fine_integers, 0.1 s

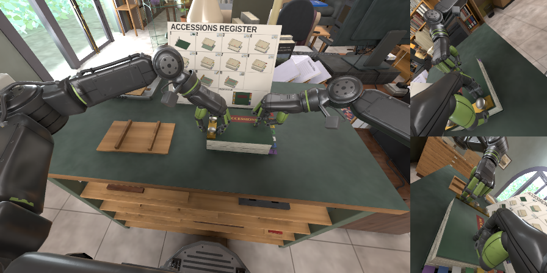R 496 -115 68, 7 35 -93, 19 91 36, 0, tips 21 44 80, 17 50 125, 6 44 75, -10 40 66, -20 34 61. L 444 31 81, 0 0 -100, -8 100 0, 33, tips 16 -23 124, 24 -71 125, 6 -71 125, -10 -39 64, -22 -39 58. Base. Head 7 49. Camera 98 9 442, 65 8 -75, 12 -99 0
49608,-11526,6845,3156,30377,5574,0,2107,4408,8020,1675,5043,12529,595,4363,7457,-1030,3986,6589,-2048,3431,6082,44439,3083,8115,1198,-31360,25,3262,1561,-2306,12403,2351,-7064,12508,641,-7071,12504,-999,-3943,6413,-2154,-3916,5822,0,0,0,1204,8517

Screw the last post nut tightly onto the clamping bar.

49471,-11601,5811,3149,30492,5344,0,2103,4388,7988,1702,4778,12483,583,4307,7395,-1007,4009,6635,-2023,3425,6077,44675,3112,9400,1819,-31325,24,3285,1541,-2325,12403,2346,-7058,12510,643,-7051,12498,-998,-3941,6587,-2142,-3915,5926,0,10,2,1202,8516
